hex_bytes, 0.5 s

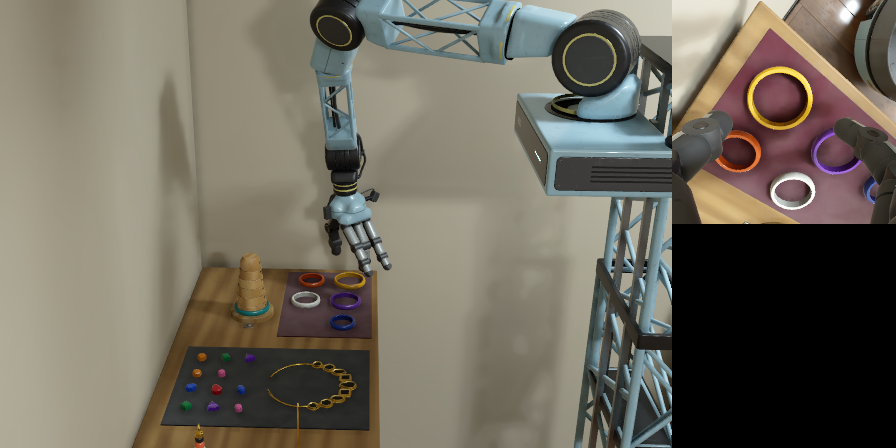R 38 978 2111, 6 100 3, 56 -1 -83, 92, tips 0 -59 176, 30 120 161, 0 57 178, -30 125 157. Camera 1059, 0 39 92, 100 0 0

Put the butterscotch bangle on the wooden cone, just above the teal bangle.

8127D993880F78280763E800800800800800800800800800800800800
